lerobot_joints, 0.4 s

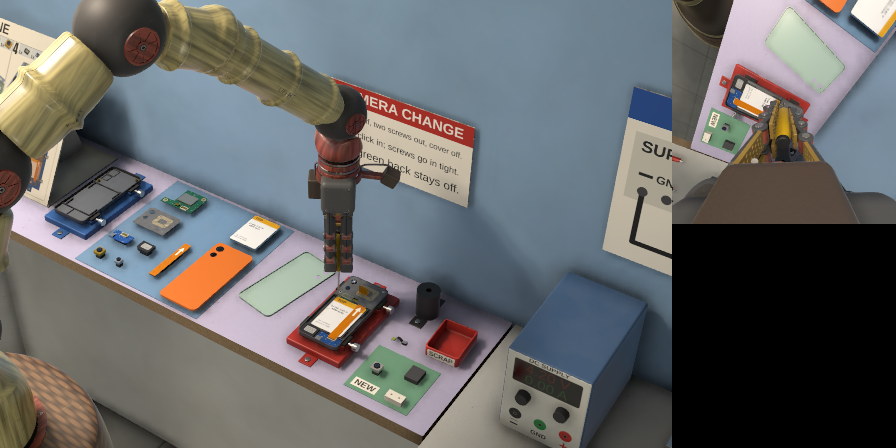R joints 12 23 27 82 0 47 -139, 641 -132 109, 1 0 -100, 80 59 1, 15. Torso joints 248. Camera -438 -1000 1280, 61 49 -62, 63 -78 0
{"j1.pos": 12.5, "j2.pos": 22.5, "j3.pos": 27.5, "j4.pos": 82.3, "j5.pos": 0.4, "j6.pos": 47.1, "j7.pos": -139.2, "grip.pos": 11, "t1.pos": 248.3}

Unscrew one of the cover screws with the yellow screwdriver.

{"j1.pos": 12.3, "j2.pos": 22.8, "j3.pos": 27.4, "j4.pos": 81.9, "j5.pos": 0.0, "j6.pos": 47.3, "j7.pos": -83.9, "grip.pos": 0, "t1.pos": 248.3}
